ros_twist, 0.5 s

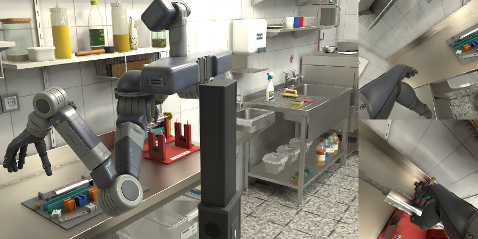R 470 -545 233, 0 0 -100, 97 -23 0, 33, tips 15 18 124, 26 65 125, 5 66 125, -12 67 122, -27 63 109. L 282 457 364, 0 0 -100, -100 0 0, 96, tips 15 12 123, 21 -106 124, 4 -106 125, -13 -107 122, -28 -104 102. Base. Camera -541 1184 768, 42 -87 -26, -90 -43 -3

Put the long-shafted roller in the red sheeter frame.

right_twist: {linear: {x: -0.092, y: -0.187, z: -0.090}, angular: {x: 0.01, y: 0.00, z: 0.10}}
right_gripper: {position: 0.018}
right_thumb: {thumb_x: 0.002, thumb_y: 0.000, thumb_z: 0.000}
right_index: {index_x: -0.002, index_y: -0.001, index_z: 0.000}
right_middle: {middle_x: 0.000, middle_y: 0.000, middle_z: 0.000}
right_ring: {ring_x: 0.000, ring_y: 0.000, ring_z: 0.000}
right_little: {little_x: 0.000, little_y: 0.000, little_z: 0.000}
left_twist: {linear: {x: 0.000, y: -0.001, z: 0.000}, angular: {x: 0.00, y: 0.00, z: 0.00}}
left_gripper: {position: 0.096}
left_thumb: {thumb_x: 0.000, thumb_y: 0.000, thumb_z: 0.000}
left_index: {index_x: 0.000, index_y: 0.000, index_z: 0.000}
left_middle: {middle_x: 0.000, middle_y: 0.000, middle_z: 0.000}
left_ring: {ring_x: 0.000, ring_y: 0.000, ring_z: 0.000}
left_little: {little_x: 0.000, little_y: 0.000, little_z: 0.000}
cmd_vel: {linear: {x: 0.000, y: 0.000}, angular: {z: 0.000}}
